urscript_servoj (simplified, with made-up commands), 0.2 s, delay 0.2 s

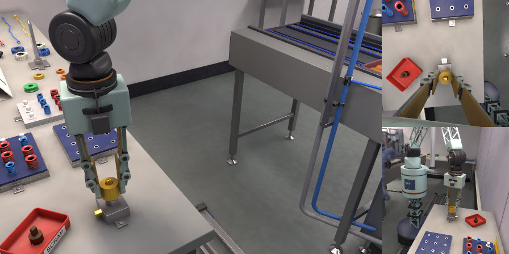R joints -42 46 101 0 33 55, 614 532 87, 0 0 -100, -22 -97 0, 39. Torso joints 223. Camera 37 687 601, 71 -45 -54, -54 -84 1
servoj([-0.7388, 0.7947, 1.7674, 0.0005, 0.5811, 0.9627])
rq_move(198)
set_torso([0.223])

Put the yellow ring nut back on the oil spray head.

servoj([-0.7387, 0.7968, 1.7687, 0.0012, 0.5766, 1.6204])
rq_move(212)
